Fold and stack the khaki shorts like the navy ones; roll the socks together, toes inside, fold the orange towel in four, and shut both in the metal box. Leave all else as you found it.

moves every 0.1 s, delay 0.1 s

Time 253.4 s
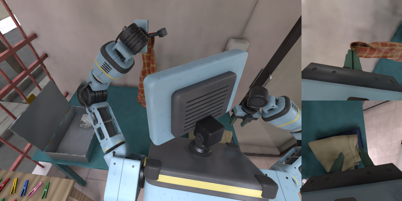C548 R617668366500600500599500487049e676642325 L493571418513534593499594466002e438612364

L516500496 B494515500
L516500496 B494515500
L516499496e509494497 B494516500
L516500496 B494516500
L515500497 B494515500
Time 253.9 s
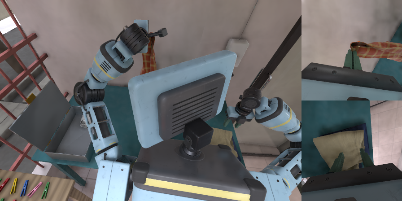C548 R608668364500600500599500488049e667642323 L493570418512534593499594466002e436609364

L516500496 B494515500
L517500495 B494515500
L515499496 B494515500
L515500497 B494515500
L514500496 B494514500
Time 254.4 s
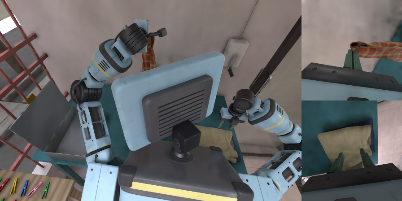C548 R599668362500600500599500488049e658642321 L493570418513534593499594466002e433607364

L513500497 B494513500
L514499496 B495513500
L513500497 B495512500
L512500498 B495512500
L511500497 B496511501
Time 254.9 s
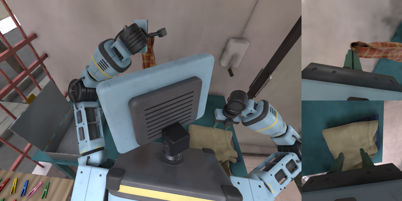C548 R592668360500600500599500488049e651642319 L492571418512534593499594466002e432606363

L510499496 B496510500
L509500498 B497508500
L509500498 B497508500
L507500498 B497507500
L505500499 B498506500
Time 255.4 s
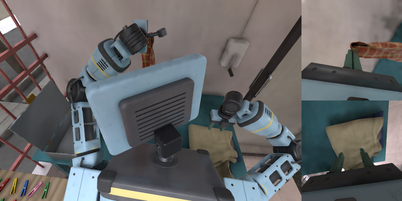C548 R587668359500600500599500488049e645642318 L493571418512534593499594466002e431605362

L504500499 B498505500
L505500499 B498504500
L503500499
hold
hold
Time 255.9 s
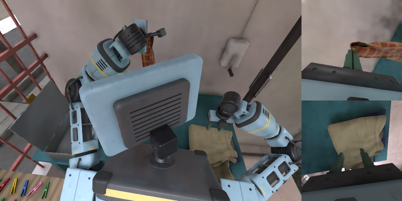C548 R584668358500600500599500488049e642642317 L492570418513534593499594466002e430605362

hold
L500500500
hold
hold
E493501
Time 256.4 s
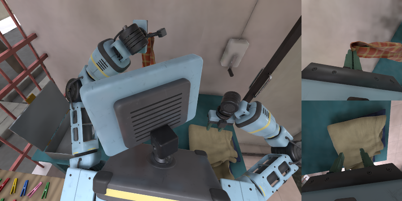C548 R585668358500600500599500488049e643642317 L492571418512534593499594466002e430605362

E471503
E442507
E420509
E417510
E437507
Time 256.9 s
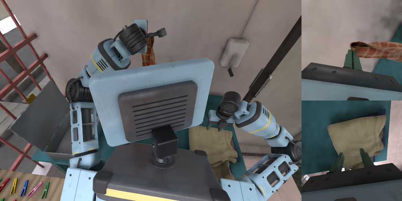C548 R585668358500600500599500488049e643642317 L492571418512534593499594466002e430605362

hold
hold
hold
hold
hold
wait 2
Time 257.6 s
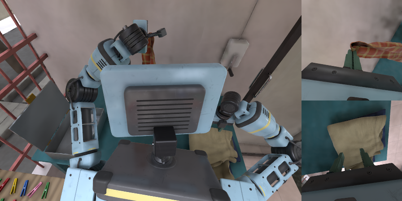C548 R585668358500600500599500488049e643642317 L492571418512534593499594466002e430605362

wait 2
R496496503503498500500
R493492506505496501500e499493501
R490489508507496501500e498487501
R489487509508495501500e498486501
R488485510509494501500e496486502
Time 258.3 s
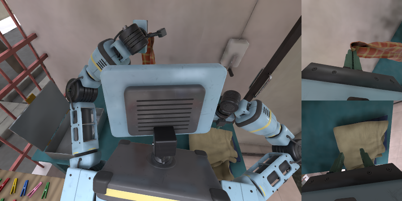C548 R581664361498600509600502493049e642639317 L492571418512534593499594466002e430605362

R487484511509494502497
R485482512510493502497
R484480513511492501500
R483479513512492501500
R482478514513492502500
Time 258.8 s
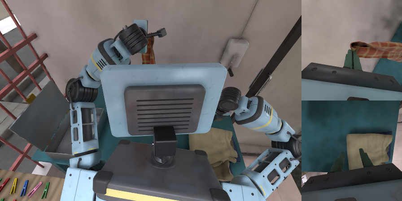C548 R573654367492596526600506508046e639634320 L492571418512534593499594466002e430605362

R482477515513492502500
R481476515513491502497
R480475515514491502500
R479475516515491502500
R479476516515490503500e495495505
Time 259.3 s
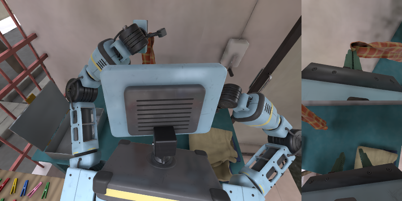C548 R561641374481586548596507526043e636630324 L492571418512534593499594466002e430605362

R479477516515490503500
R478477516515490502500
R477478515515490502497
R478481514514490503500
R478483514513490503496
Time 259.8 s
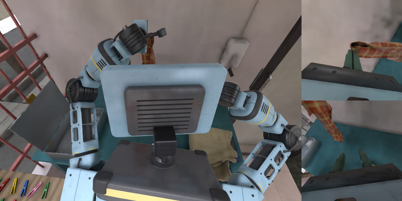C548 R549629382466569564589503545040e632629328 L492571418512534593499594466002e430605362

R478486514511491504500
R478488513509492504500
R479489512507493504500e494503509
R480490511506493505500e493501508
R480491510505493505500
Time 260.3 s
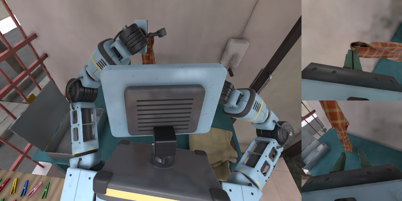C548 R536621389450554568581501559038e628631333 L492571418512534593499594466002e430605362

R480492511505494504497
R481492510506494504500
R482493509505494504500
R483493509505494504500
R484493509505494504500
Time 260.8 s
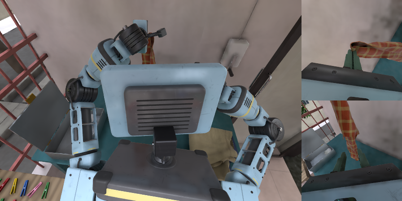C548 R525617394438543566573502568035e623633339 L492571418512534593499594466002e430605362

R485494508504495503500
R487494507504495503500
R487494506504496503500
R489496506503496503500
R490496505503496502500
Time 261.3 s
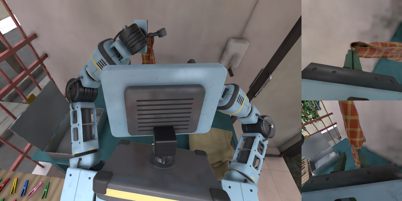C548 R517614397430534562566501575035e618636343 L492571418512534593499594466002e430605362

R492496504503497502500
R495498502
hold
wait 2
R497501503
R494502506500500500497
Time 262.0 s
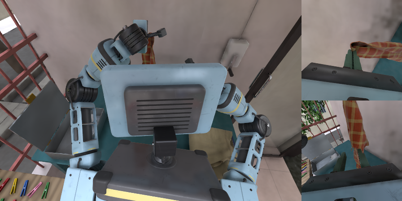C548 R514613398427531561564500577035e616637345 L492571418512534593499594466002e430605362

R491504509
R489506511e491498506
R487506512
R486505513
R486506512
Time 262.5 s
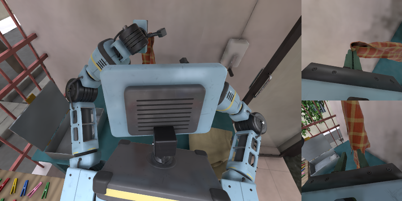C548 R509615403427531560564500577032e611637347 L492571418512534593499594466002e430605362

R488506511
R491504510
R493503507
R496502503
hold
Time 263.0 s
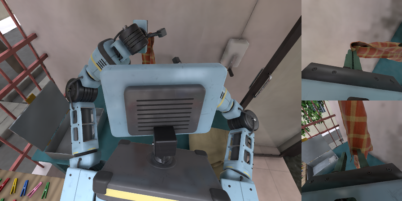C548 R503617408427531560564500577032e605638351 L492571418512534593499594466002e430605362

R500500500
R500500500500500500488
hold
hold
hold
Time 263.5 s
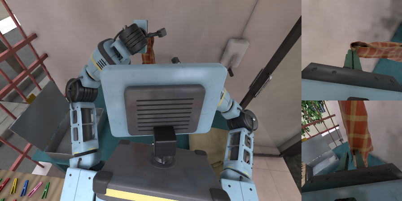C548 R502618409427531560564500577020e605638351 L492571418512534593499594466002e430605362

R500499500500500500489
hold
R500500500
hold
R500500500500500500491
hold
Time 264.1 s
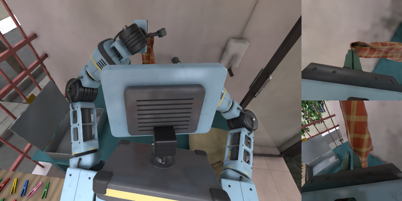C548 R502618409427531560564500577009e605638351 L492571418512534593499594466002e430605362

hold
hold
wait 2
R502498499501501498500 L499499500
R505495498501501497500
R507494498501501496500 L499498500
